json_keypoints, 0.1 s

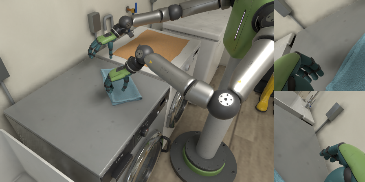R 759 14 109, 28 18 -94, 73 60 33, 96, tips 15 -13 123, 21 106 124, 4 106 125, -13 107 122, -28 102 103. L 630 246 85, 6 0 -100, -100 -1 -6, 37, tips 15 -21 124, 21 -73 126, 4 -73 126, -13 -73 121, -28 -75 109. Camera 485 904 634, 6 -76 -65, -100 -9 1
{"right": {"points": [725.2, -7.2, 222.4, 716.2, -20.6, 90.1, 801.0, 48.8, 128.1], "thumb": [15.4, -12.9, 122.8], "index": [20.6, 105.7, 124.2], "middle": [3.8, 106.0, 125.2], "ring": [-12.5, 106.9, 121.6], "little": [-27.9, 102.3, 103.0]}, "left": {"points": [622.5, 245.2, 204.8, 602.0, 245.2, 83.2, 658.5, 246.0, 86.8], "thumb": [15.1, -21.0, 124.4], "index": [21.1, -72.5, 125.6], "middle": [4.3, -72.7, 125.5], "ring": [-12.8, -73.0, 121.2], "little": [-27.7, -74.9, 109.1]}}

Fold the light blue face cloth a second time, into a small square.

{"right": {"points": [696.2, -42.6, 247.8, 686.9, -55.8, 115.5, 771.6, 13.7, 153.4], "thumb": [15.1, -11.9, 123.3], "index": [20.5, 106.1, 124.0], "middle": [3.8, 106.2, 125.2], "ring": [-12.4, 106.6, 121.2]}, "left": {"points": [609.2, 244.4, 207.6, 589.1, 248.3, 86.0, 644.6, 237.2, 89.7], "thumb": [15.1, -20.7, 124.3], "index": [21.3, -72.8, 125.7], "middle": [4.0, -73.4, 125.3], "little": [-27.4, -75.1, 109.1]}}
